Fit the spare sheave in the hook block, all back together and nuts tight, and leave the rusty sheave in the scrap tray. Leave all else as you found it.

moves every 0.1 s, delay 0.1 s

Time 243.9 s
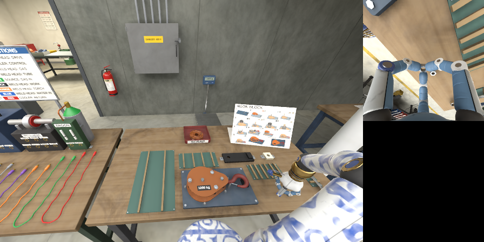C537 R632673336501600500581499559012t500486632i512506632m487507632e595558286

R482461500499464500500i492495495m508496495
R469471501500453500500
R457484501499446500500i492495494
R451495501499444501500
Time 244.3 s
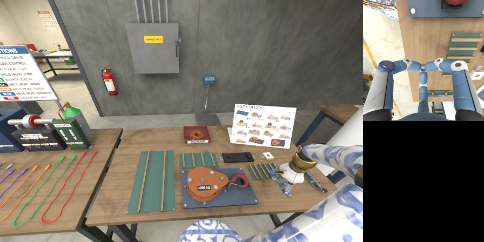C537 R622658336501600500535499594012t500486632i512506632m487507632e589550279

R449500501499443501500e492493490
R449501501499443501500e495495491
R448501501499443501500e495496493
R448500501500442501500e496497495
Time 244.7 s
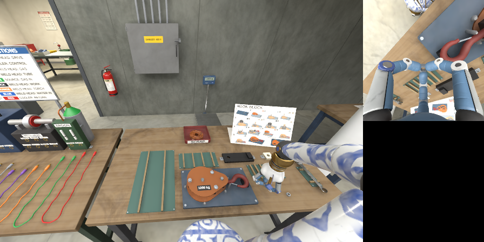C537 R601657337501600500453501588012t500486632i512506632m488507632e584546275

R448500501500442501500e499498497
R448501501499442501500e502501500
R449501502499443501500e506504502
R449500501500444501500e509506505
